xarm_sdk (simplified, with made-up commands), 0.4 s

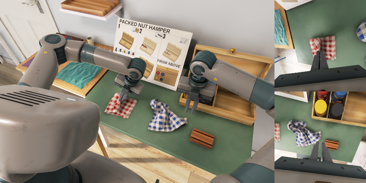R 526 -201 919, 0 0 -100, -8 -100 0, 14. L 544 142 846, 2 38 -92, -5 -92 -38, 3. Base. Camera 28 -169 1569, 61 26 -75, 33 -94 -5
right.set_servo_cartesian([525.6, -200.9, 918.9, 180.0, -0.1, -4.5])
right.set_gripper_position(92)
left.set_servo_cartesian([544.4, 141.7, 846.4, -157.5, 0.3, -3.0])
left.set_gripper_position(17)
base.move(0.0, 0.0, 0.0)

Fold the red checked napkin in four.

right.set_servo_cartesian([525.4, -200.7, 918.3, 179.9, -0.1, -4.4])
left.set_servo_cartesian([541.8, 112.4, 812.8, -153.3, 0.4, -3.8])
left.set_gripper_position(0)
base.move(0.0, -0.1, 0.0)
